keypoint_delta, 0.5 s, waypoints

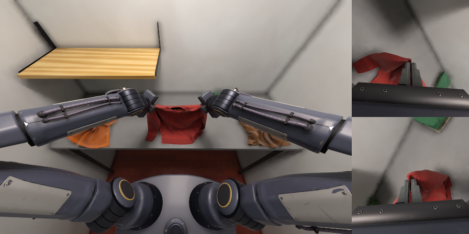R 139 425 408, -8 73 67, 61 57 -55, 4. L -119 424 409, 9 73 67, 61 -58 54, 2. Base. Head 0 52. Camera 1468, 0 79 61, 100 0 0

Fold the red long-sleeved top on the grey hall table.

R509569552483476516486486515 L492569552512482512519480519 B500500500 E501499
